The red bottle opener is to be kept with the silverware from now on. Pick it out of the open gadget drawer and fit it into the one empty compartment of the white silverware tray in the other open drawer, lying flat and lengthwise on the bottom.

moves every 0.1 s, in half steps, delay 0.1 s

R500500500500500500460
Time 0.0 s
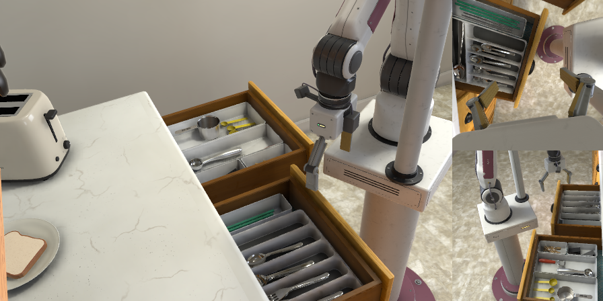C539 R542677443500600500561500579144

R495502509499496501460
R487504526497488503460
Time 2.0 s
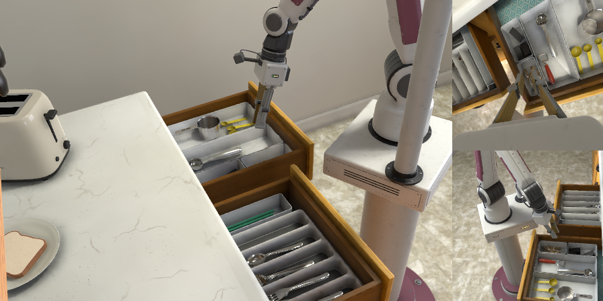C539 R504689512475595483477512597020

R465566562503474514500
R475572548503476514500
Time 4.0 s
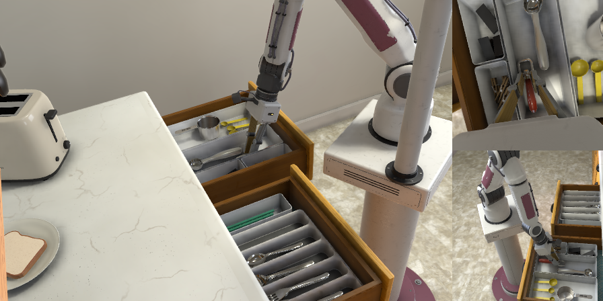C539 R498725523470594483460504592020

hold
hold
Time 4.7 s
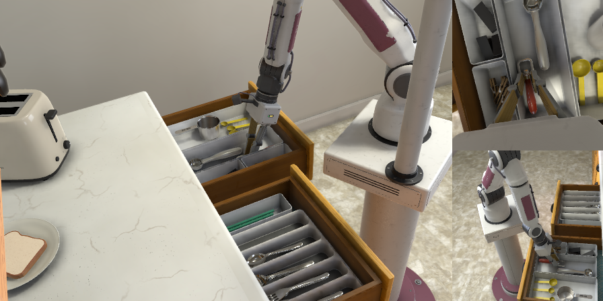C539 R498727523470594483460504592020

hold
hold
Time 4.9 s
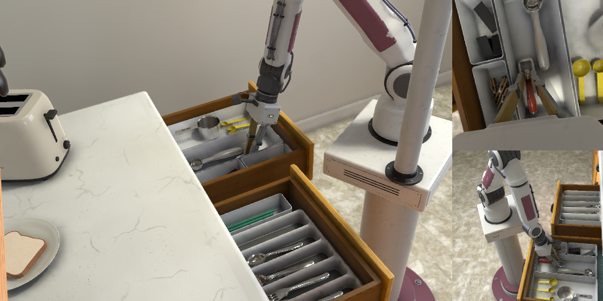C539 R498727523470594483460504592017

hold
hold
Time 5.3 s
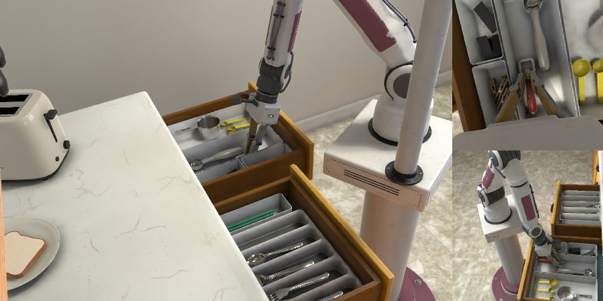C539 R498726523470594483460504592014

R500444500
R501434499
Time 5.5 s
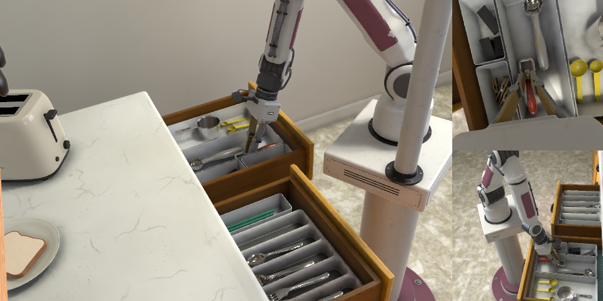C539 R498723523470594483460504592014

R500424497
R500416494
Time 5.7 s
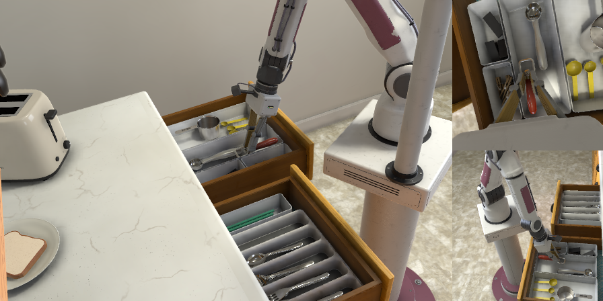C539 R498717523470594483460504592014

R499412486
R501410469
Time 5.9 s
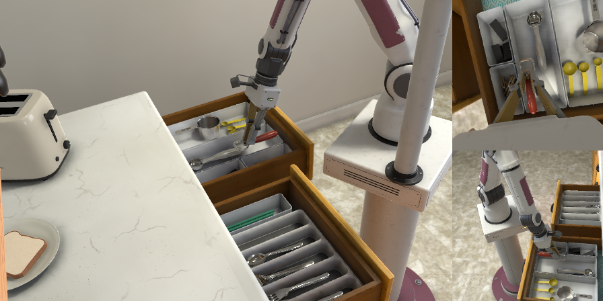C539 R498710523470594483460504592014

R502418445500500500500
R503436416499500501500
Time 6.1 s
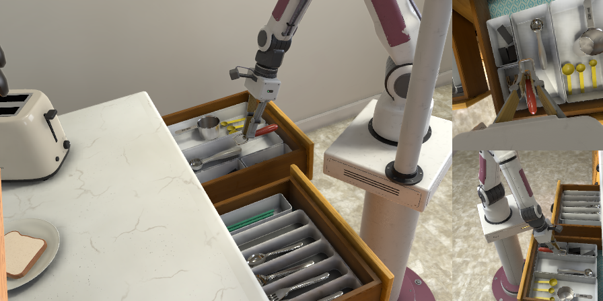C539 R498704521470594483460504592014

R505458394
R505478379497500503500
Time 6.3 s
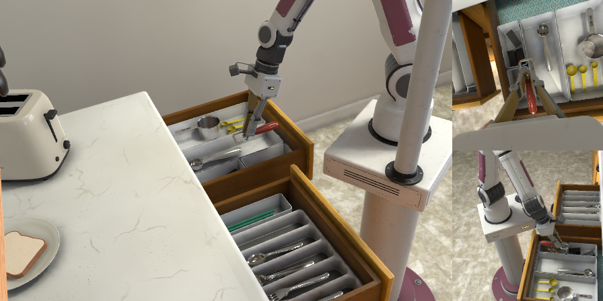C539 R498697513469594483460503592014

R506492372499500504500
R505498370
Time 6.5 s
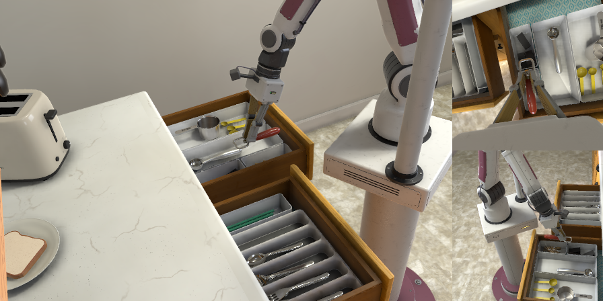C539 R499696505469593483460503592014

R504498368499498504500
R504498368497498503500
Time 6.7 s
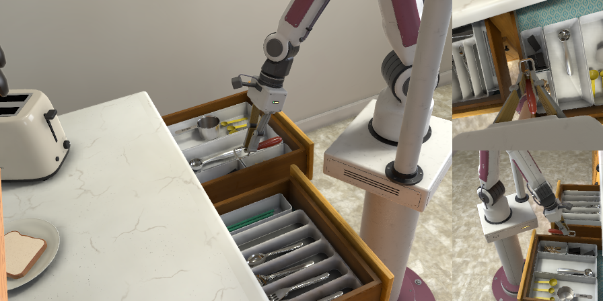C539 R499696492467593484460502592014

R504498371496498504500
R505498382
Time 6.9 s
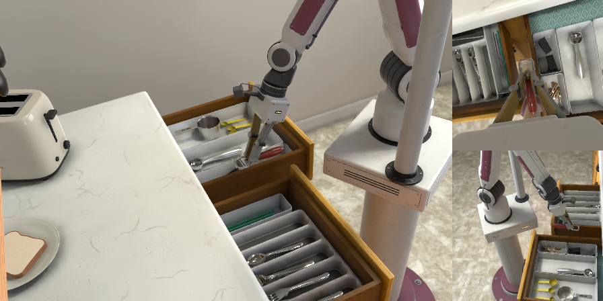C539 R499695481466593483459502591014

R505498394497500503500
R503498402
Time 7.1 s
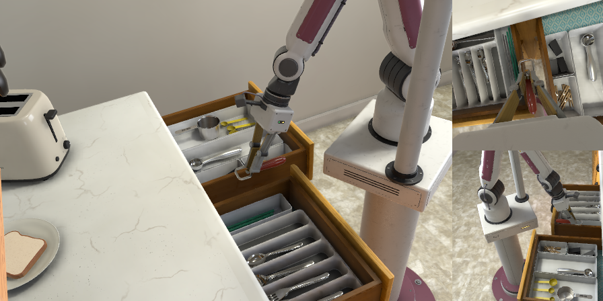C539 R500696471465592482459502591014

R503500405499500501500
R503502408499500501500
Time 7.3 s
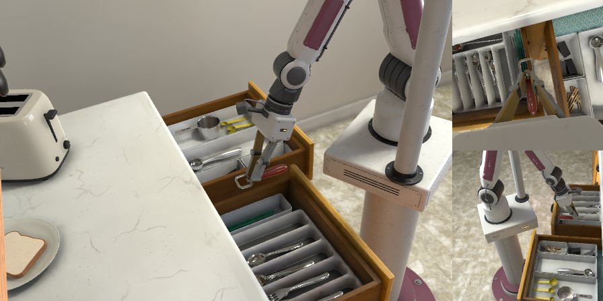C539 R500695465465592482459502591014

R503508408
R504518409499500501500
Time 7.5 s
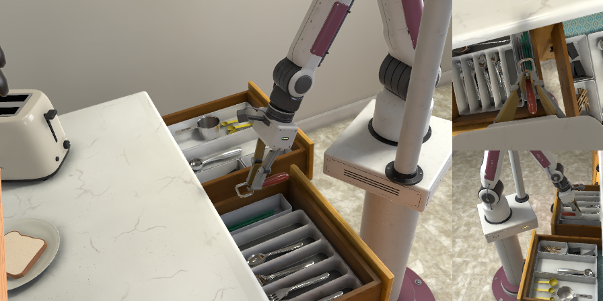C539 R500696457464592482459502591014

R503528414
R503534432497500503500
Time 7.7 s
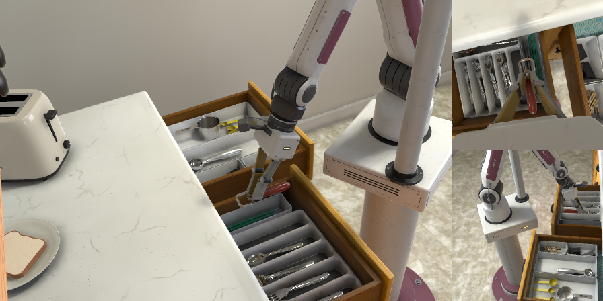C539 R501697448464592482459502591014

R501536455
R503536473
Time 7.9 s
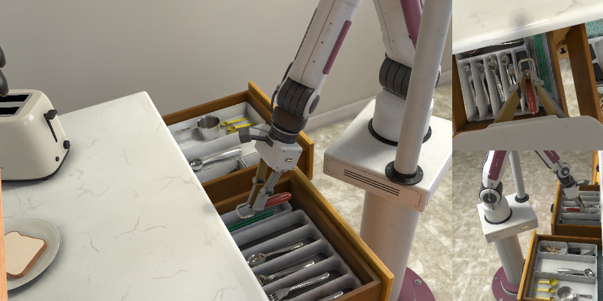C539 R501700442463591482459501591014

R502536480
R502536480
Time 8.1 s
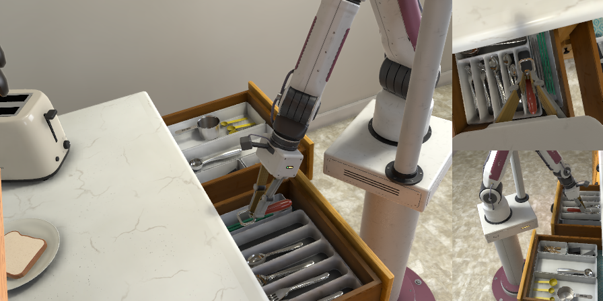C539 R501702440463591481459502591014

R501534484
R501528493
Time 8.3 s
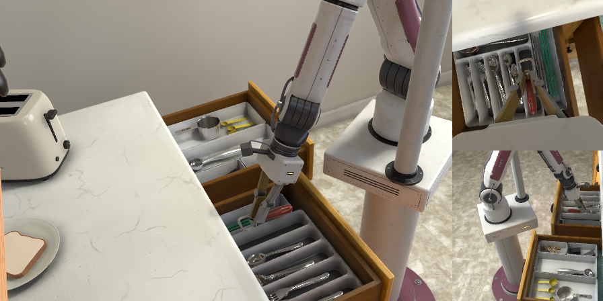C539 R501706438463591481459502591014

R501526499
R500522500
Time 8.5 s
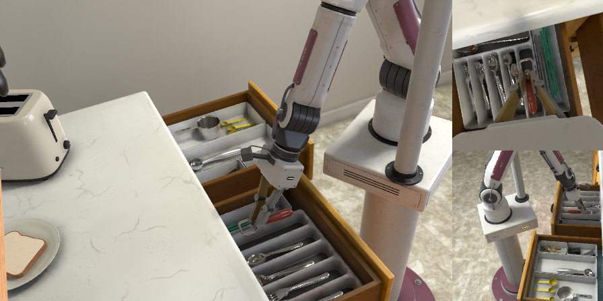C539 R501708437464591481459502591014

R500516500
hold
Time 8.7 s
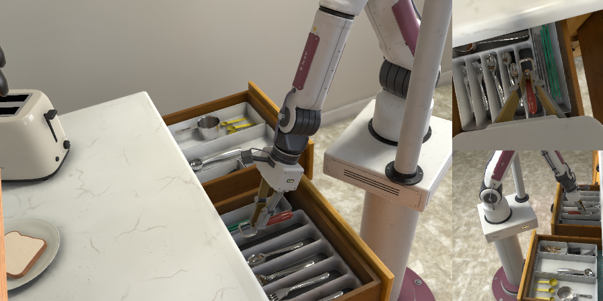C539 R501710437464591481459502591014

hold
R500500500500500500500
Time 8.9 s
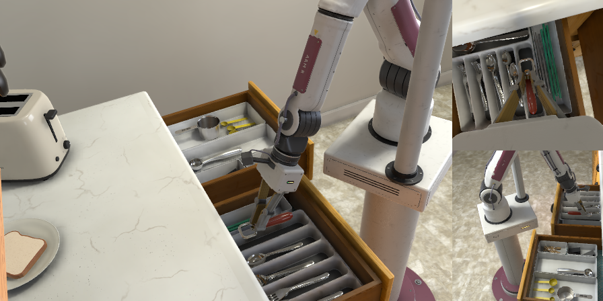C539 R501711437464591481459502591014

hold
hold
R500506500
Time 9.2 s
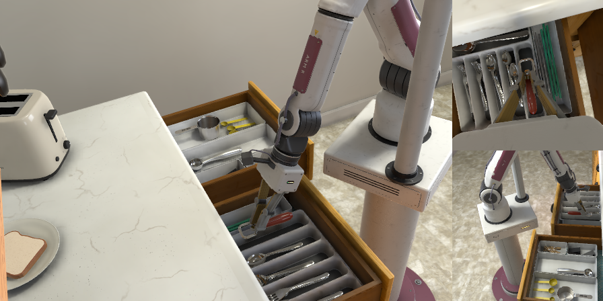C539 R501711437464591481459502591014

R500514500
R500522500
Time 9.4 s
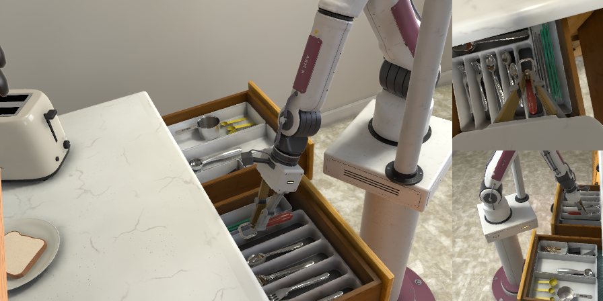C539 R501711437464591481459502591014

R500526500
R501530501500500500500
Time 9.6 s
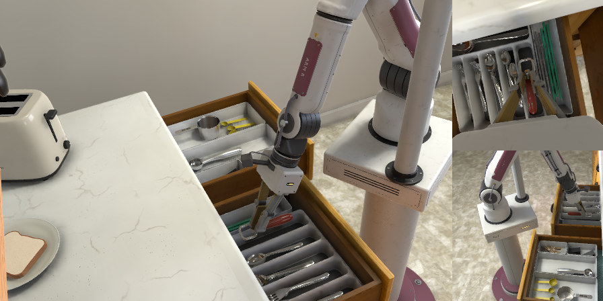C539 R501713437464591482459502591014

R500532500
R500534500
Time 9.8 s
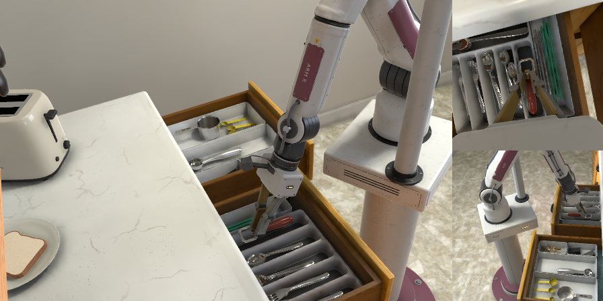C539 R501715437464592482459502591014

R500536500
R501538499499500499500
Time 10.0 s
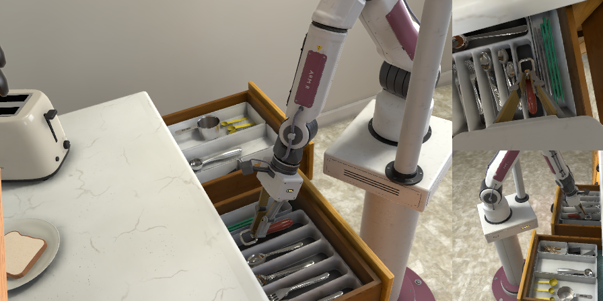C539 R501718437464592483459502591014

R501538499
R501532499500500497500
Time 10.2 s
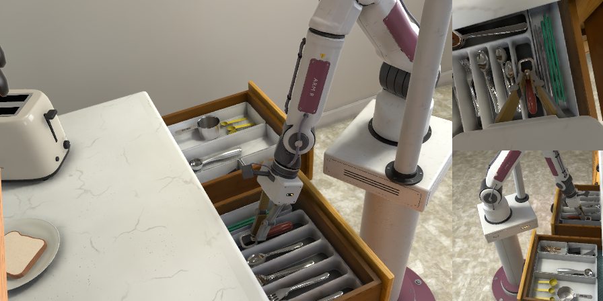C539 R501721437464592482459502591014

R500524500
hold
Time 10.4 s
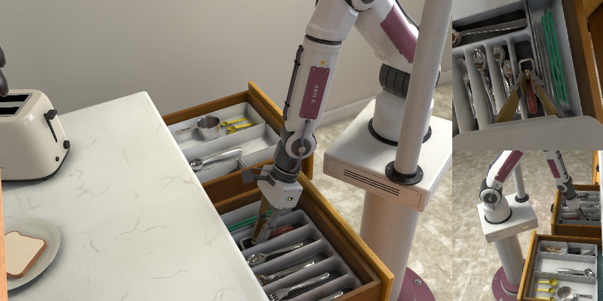C539 R501724437465592482459502591014

R500506500
hold
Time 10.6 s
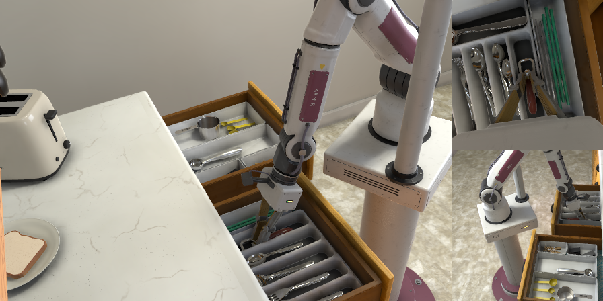C539 R501726437465592482459502591014

R501502501
hold
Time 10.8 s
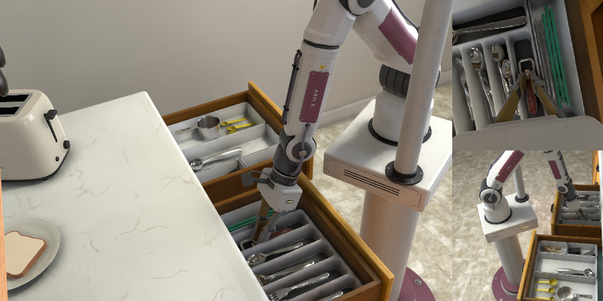C539 R501726437465592482459502591014

hold
hold
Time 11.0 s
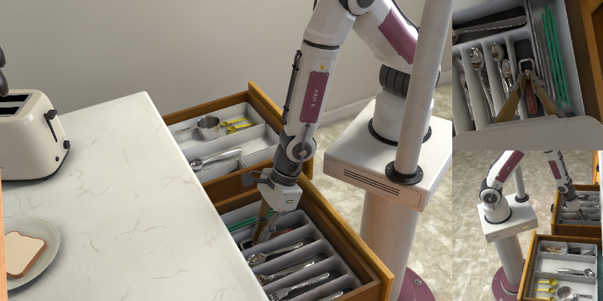C539 R501726437465592482459502591014

R500500500500500500510
R500500500500500500503
R500498500
R500488500
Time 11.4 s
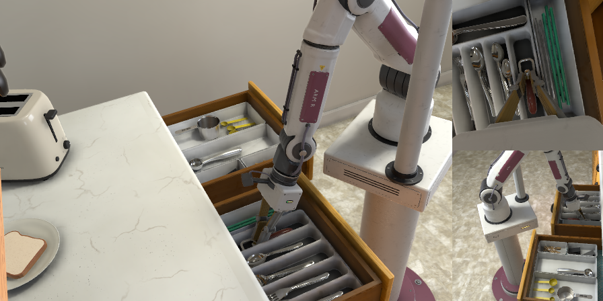C539 R501726437466592482459502591014

R499476501
R497460500499500504500
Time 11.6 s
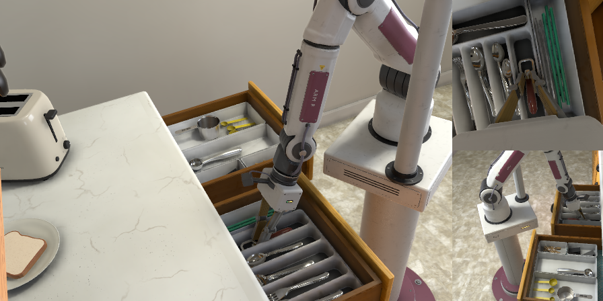C539 R501726437466592482459502591021

R499446501497500506500
R503426503498500509500
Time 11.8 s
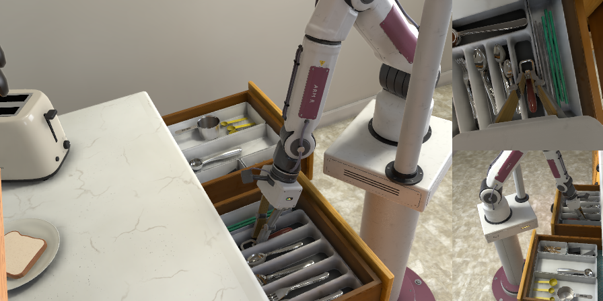C539 R501723437465592482459502591017

R509408505496500510500
R519396509495500512500
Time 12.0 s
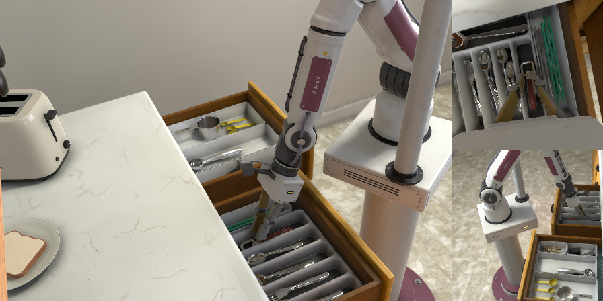C539 R501719438464591481459502591017

R525396512495500512540
R528408514496500510540
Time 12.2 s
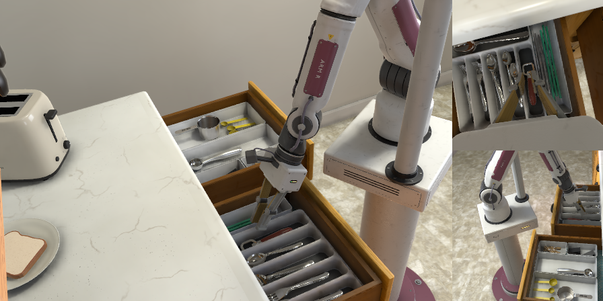C539 R502709438460589480459502591017

R526422513498500509540
R522434512497500506540
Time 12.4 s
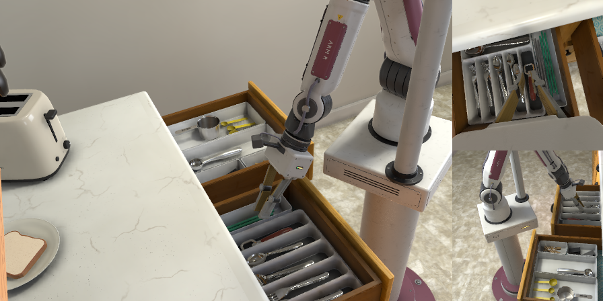C539 R504702439457588479459502591017

R517448511499502504540
R515460508499502501540
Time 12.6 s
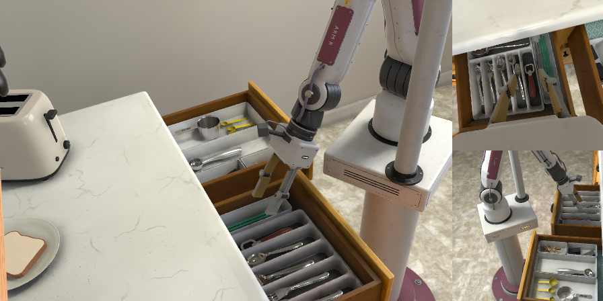C539 R506694440455586478459502591057

R512474505500500500540
R506486503501500499540
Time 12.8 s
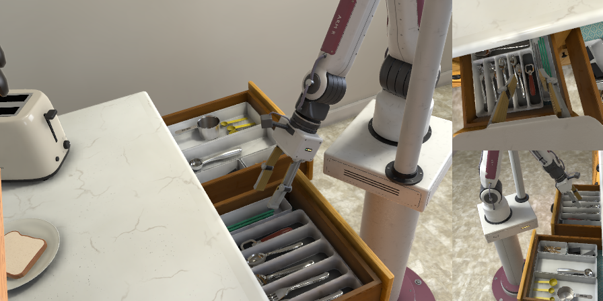C539 R508690441454586477459502591057

R501496501501500499540
R500500500500500500540
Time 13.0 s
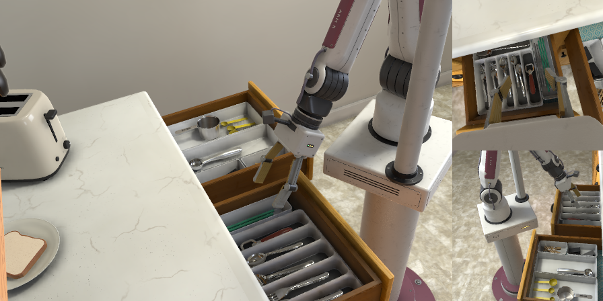C539 R508689441454586477459502591085

R500500500500500500531
R500500500
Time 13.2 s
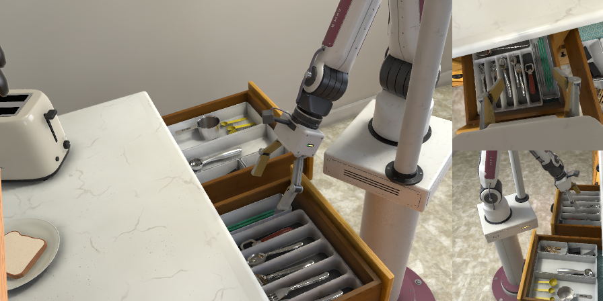C539 R508688441454586478459502591129

hold
hold
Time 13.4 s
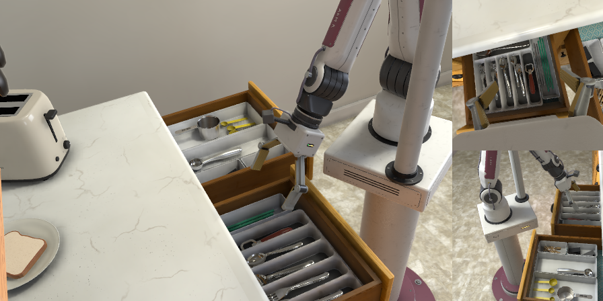C539 R508688441454586478459502591144

hold
hold
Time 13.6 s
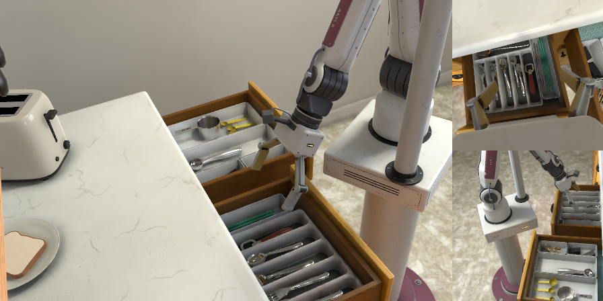C539 R508688441454586478459502591144

hold
hold
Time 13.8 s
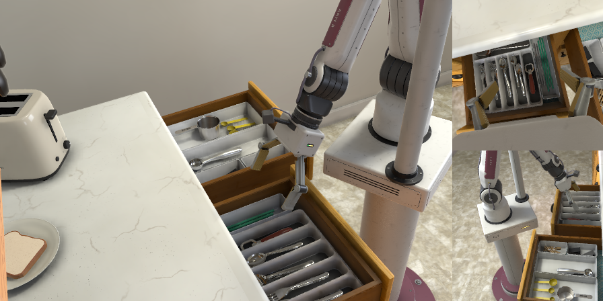C539 R508688441454586478459502591144

hold
hold
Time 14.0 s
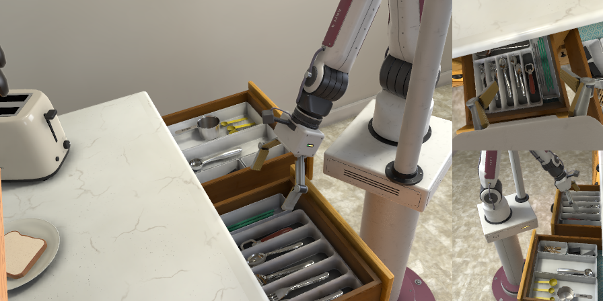C539 R508688441454586478459502591144

hold
hold
